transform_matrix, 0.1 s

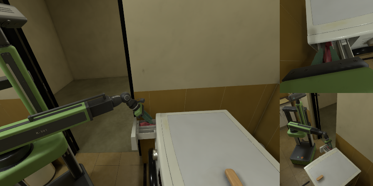R 301 723 79, 42 43 -79, 72 -70 0, 28. Camera 803 230 688, -68 57 -47, 67 73 -9
matrix: 0.552 0.717 0.425 0.301 0.571 -0.697 0.434 0.723 0.607 0.003 -0.794 0.079; gripper: 0.028

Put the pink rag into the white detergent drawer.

matrix: 0.432 0.716 0.547 0.294 0.451 -0.698 0.556 0.715 0.781 0.007 -0.625 0.122; gripper: 0.068
